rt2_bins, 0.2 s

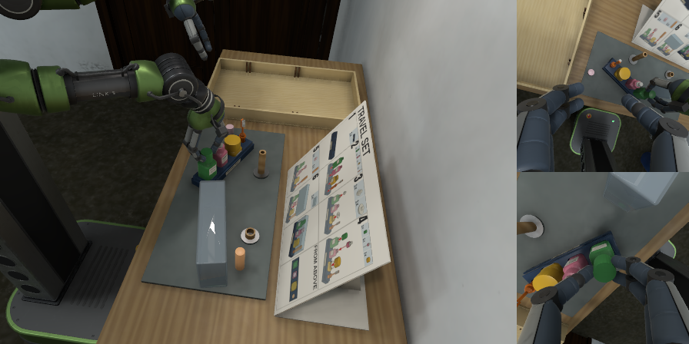R 471 72 117, -4 -4 -100, -70 -71 5, 20, tips 0 -19 145, 12 19 147, -12 18 146. L 421 285 276, 41 -12 -90, 21 -95 22, 50, tips 0 34 145, 12 -33 147, -12 -33 147. Base. Camera 653 -553 713, -5 69 -72, 99 13 5

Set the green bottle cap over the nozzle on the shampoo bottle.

0 128 128 128 128 129 128 244 128 125 129 128 130 128 128 130 129 128 128 128 128 128 128 154 128 128 128 128 128 128 128 128 128 128 128 128
